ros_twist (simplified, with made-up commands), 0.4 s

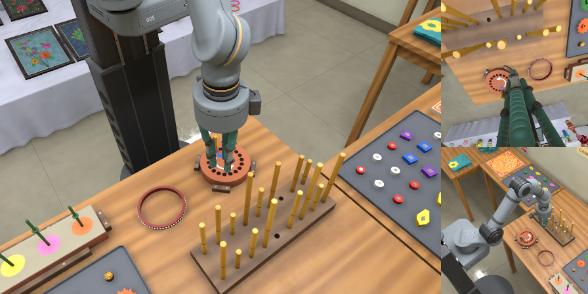R 546 -127 191, 0 1 -100, 42 -91 0, 24. Base. Camera 879 -428 752, -49 44 -75, 67 74 -1

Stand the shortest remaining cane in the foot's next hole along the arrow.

twist: {linear: {x: 0.188, y: -0.114, z: 0.067}, angular: {x: -0.02, y: -0.02, z: 0.00}}
gripper: {position: 0.024}
cmd_vel: {linear: {x: 0.000, y: 0.000}, angular: {z: 0.000}}
